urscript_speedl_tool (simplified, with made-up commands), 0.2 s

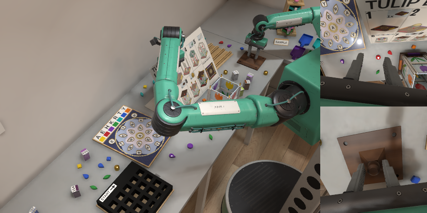R 522 1135 1465, 1 100 -1, -82 1 58, 35. L 38 914 1033, 0 100 -1, 77 1 64, 40. Base. Camera 1176, -1 73 68, 100 1 0

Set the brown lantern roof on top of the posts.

right: speedl(in_tool([0.000, -0.002, 0.000, 0.00, 0.00, 0.00]), a=5)
right: rq_move(255)
left: speedl(in_tool([0.000, 0.000, 0.000, 0.00, 0.00, 0.00]), a=5)
left: rq_move(162)
set_base([0.000, 0.000, 0.00])
